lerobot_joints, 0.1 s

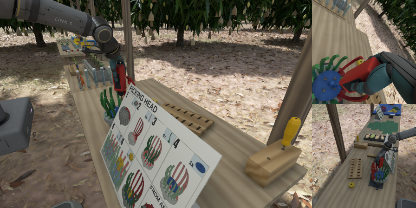R joints 65 41 70 99 -14 40 -47, 529 -9 254, 3 -2 -100, 69 72 0, 35, tips 15 14 105, 20 62 105, 5 62 105. Torso joints 590. Base. Camera 327 -677 479, 44 77 -46, 87 -49 0
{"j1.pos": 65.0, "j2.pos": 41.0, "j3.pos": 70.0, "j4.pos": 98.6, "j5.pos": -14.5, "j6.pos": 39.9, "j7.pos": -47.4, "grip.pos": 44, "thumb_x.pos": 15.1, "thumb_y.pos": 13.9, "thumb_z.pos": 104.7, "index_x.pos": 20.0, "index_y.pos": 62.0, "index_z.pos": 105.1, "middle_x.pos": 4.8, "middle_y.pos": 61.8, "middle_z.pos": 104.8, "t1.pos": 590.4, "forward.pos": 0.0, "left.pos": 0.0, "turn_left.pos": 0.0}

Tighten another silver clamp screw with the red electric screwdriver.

{"j1.pos": 64.9, "j2.pos": 41.2, "j3.pos": 69.8, "j4.pos": 98.8, "j5.pos": -14.6, "j6.pos": 39.6, "j7.pos": -47.4, "grip.pos": 25, "thumb_x.pos": 18.9, "thumb_y.pos": 53.0, "thumb_z.pos": 89.6, "index_x.pos": 18.1, "index_y.pos": 42.6, "index_z.pos": 99.5, "middle_x.pos": 4.5, "middle_y.pos": 43.7, "middle_z.pos": 98.2, "t1.pos": 590.0, "forward.pos": 0.1, "left.pos": -0.1, "turn_left.pos": 0.0}
